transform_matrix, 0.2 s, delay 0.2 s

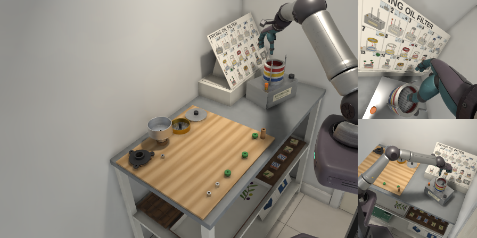R 451 -597 1135, 0 0 -100, 68 -73 0, 76, tips 15 1 124, 24 89 125, 6 93 125, -10 41 66, -21 39 59. Base. Camera 198 854 1769, 39 -71 -59, -90 -42 -8
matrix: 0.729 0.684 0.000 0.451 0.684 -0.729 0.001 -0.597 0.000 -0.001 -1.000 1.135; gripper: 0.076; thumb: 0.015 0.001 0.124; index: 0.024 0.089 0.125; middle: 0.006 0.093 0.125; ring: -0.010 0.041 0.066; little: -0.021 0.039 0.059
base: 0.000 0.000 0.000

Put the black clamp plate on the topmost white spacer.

matrix: 0.644 0.765 0.000 0.505 0.765 -0.644 0.000 -0.497 0.000 -0.001 -1.000 1.121; gripper: 0.057; thumb: 0.015 0.011 0.124; index: 0.024 0.082 0.126; middle: 0.006 0.082 0.125; ring: -0.010 0.041 0.065; little: -0.022 0.039 0.059
